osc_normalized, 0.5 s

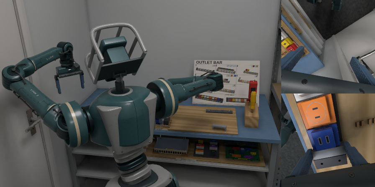R 303 -369 49, -1 0 -100, 73 -68 0, 72. L 403 104 315, 0 0 -100, 0 100 0, 110. Base. Camera -1005 458 836, 82 -44 -38, -49 -87 -6

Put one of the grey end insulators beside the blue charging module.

[-0.005, 0.002, -0.005, -0.003, -0.010, -0.001, -0.55, 0.000, 0.000, 0.000, 0.000, 0.000, 0.000, -1.00, 0.000, 0.000, 0.000]
